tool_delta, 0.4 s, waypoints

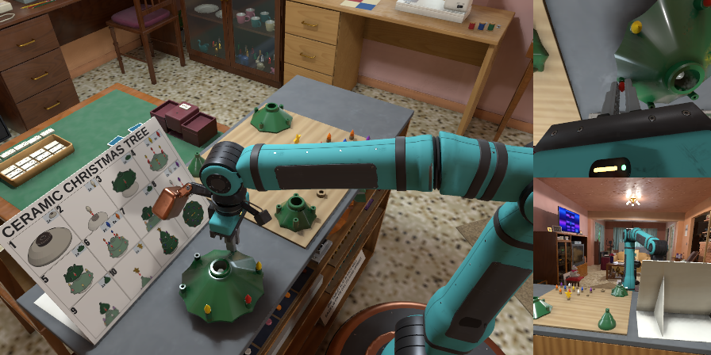R -82 735 588, 0 100 0, -33 0 -95, 11. Camera 812, 0 67 74, 100 1 0

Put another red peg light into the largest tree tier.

R500500501500500500514
